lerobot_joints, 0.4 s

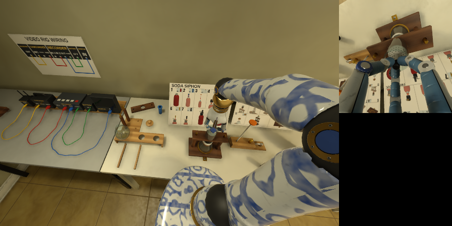R joints -89 -8 -85 127 -17 54 -26, 382 -28 1067, 2 -10 -99, 77 64 -5, 8, tips 0 -10 145, 11 6 146, -11 6 146. Torso joints 582. Base. Camera 16 158 1601, 63 6 -77, 10 -100 0
{"j1.pos": -88.7, "j2.pos": -7.9, "j3.pos": -84.7, "j4.pos": 126.7, "j5.pos": -17.2, "j6.pos": 54.3, "j7.pos": -25.8, "grip.pos": 5, "thumb_x.pos": 0.0, "thumb_y.pos": -10.2, "thumb_z.pos": 145.2, "index_x.pos": 11.4, "index_y.pos": 6.3, "index_z.pos": 146.0, "middle_x.pos": -10.6, "middle_y.pos": 5.9, "middle_z.pos": 146.2, "t1.pos": 581.9, "forward.pos": 0.0, "left.pos": 0.0, "turn_left.pos": 0.0}

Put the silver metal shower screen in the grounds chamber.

{"j1.pos": -87.6, "j2.pos": -8.2, "j3.pos": -83.6, "j4.pos": 126.6, "j5.pos": -17.5, "j6.pos": 54.6, "j7.pos": -25.6, "grip.pos": 8, "thumb_x.pos": 0.0, "thumb_y.pos": -12.5, "thumb_z.pos": 145.5, "index_x.pos": 13.4, "index_y.pos": 7.8, "index_z.pos": 146.5, "middle_x.pos": -12.0, "middle_y.pos": 7.0, "middle_z.pos": 146.4, "t1.pos": 581.6, "forward.pos": -0.1, "left.pos": -0.1, "turn_left.pos": 0.0}
